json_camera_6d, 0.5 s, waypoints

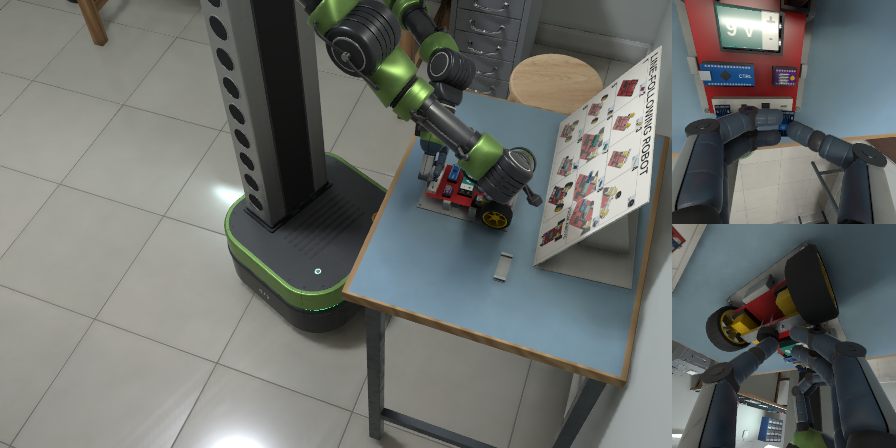R 328 -81 1518, -11 21 97, -76 62 -21, 13, tips 0 -15 146, 12 14 147, -12 15 146. L 201 -99 1564, -1 75 66, -39 60 -69, 4, tips 0 11 129, 12 -10 131, -12 -10 130. Base. Camera 2059, -5 -60 -80
{"right": {"position": [0.328, -0.081, 1.518], "rotation": [0.646, 0.758, -0.092, -0.756, 0.618, -0.214], "gripper": 0.013, "thumb": [0.000, -0.015, 0.146], "index": [0.012, 0.014, 0.147], "middle": [-0.012, 0.015, 0.146]}, "left": {"position": [0.201, -0.099, 1.564], "rotation": [0.920, 0.268, -0.287, -0.392, 0.603, -0.694], "gripper": 0.004, "thumb": [0.000, 0.011, 0.129], "index": [0.012, -0.010, 0.131], "middle": [-0.012, -0.010, 0.130]}, "base": [0.000, 0.000, 0.000]}

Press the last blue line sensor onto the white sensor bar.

{"right": {"position": [0.326, -0.079, 1.522], "rotation": [0.644, 0.760, -0.094, -0.757, 0.614, -0.222], "gripper": 0.013, "thumb": [0.000, -0.016, 0.146], "index": [0.012, 0.014, 0.147], "middle": [-0.012, 0.014, 0.146]}, "left": {"position": [0.202, -0.093, 1.573], "rotation": [0.926, 0.271, -0.263, -0.377, 0.606, -0.701], "gripper": 0.000, "thumb": [0.000, 0.003, 0.123], "index": [0.012, -0.004, 0.128], "middle": [-0.012, -0.005, 0.128]}, "base": [0.000, 0.000, 0.000]}
